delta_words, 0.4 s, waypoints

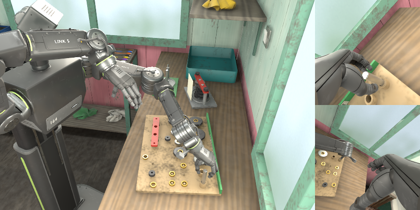R -100 466 699, 0 100 0, 89 0 -46, 81, tips 13 -10 103, 18 89 104, 3 90 105, -11 90 102, -24 88 86. L 186 790 666, 0 100 0, -95 0 30, 30, tips 12 -18 105, 20 -60 105, 5 -60 105, -8 -34 55, -18 -33 50. Base. Camera 883, 0 57 82, 100 0 0

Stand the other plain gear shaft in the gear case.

R right 0 L right 1 away 2 close 17t500492500i500511500m500510500r500500500l500500501 B500500500
